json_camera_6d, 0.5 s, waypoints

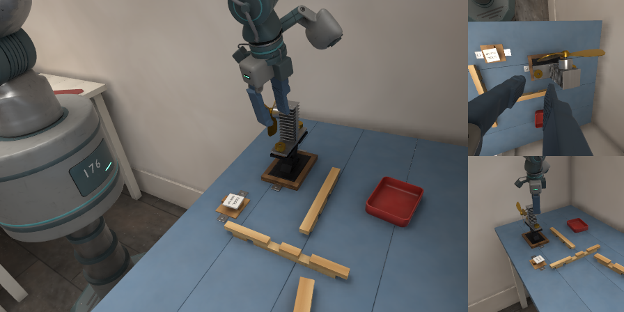R 105 -105 681, 28 65 70, 76 -60 25, 37. Base. Camera 1340, -12 -81 -58
{"arm": {"position": [0.105, -0.105, 0.681], "rotation": [-0.589, -0.462, 0.663, 0.758, -0.601, 0.254], "gripper": 0.037}, "base": [0.000, 0.000, 0.000]}

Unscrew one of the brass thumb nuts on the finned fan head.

{"arm": {"position": [0.120, -0.053, 0.736], "rotation": [-0.600, -0.458, 0.656, 0.751, -0.605, 0.265], "gripper": 0.034}, "base": [0.000, 0.000, 0.000]}
